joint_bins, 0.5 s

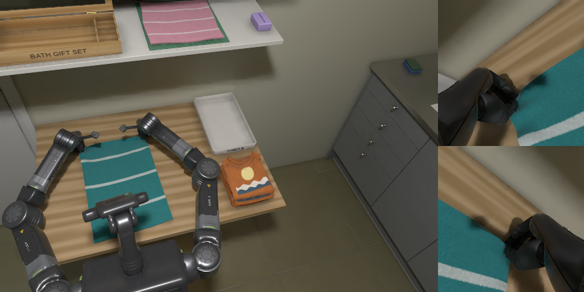R joints 112 20 -80 57 -115 70 -140, 775 -128 14, 0 5 -100, 100 0 0, 0, tips 16 46 121, 21 61 125, 4 57 124, -12 54 122, -27 56 109. L joints 106 21 -68 63 56 -76 40, 763 135 14, 0 -5 -100, -100 -2 0, 0, tips 18 -46 121, 22 -60 126, 4 -54 124, -13 -51 122, -27 -53 109. Torso joints 86. Base. Camera -282 -35 1244, 58 -26 -77, -31 -95 9

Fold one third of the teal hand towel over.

133 132 131 135 133 134 126 0 128 128 128 128 128 128 128 128 128 128 127 128 128 128 128 133 130 131 134 130 119 130 0 128 128 128 128 128 128 128 128 128 128 128 128 128 128 128 128 128 128 128
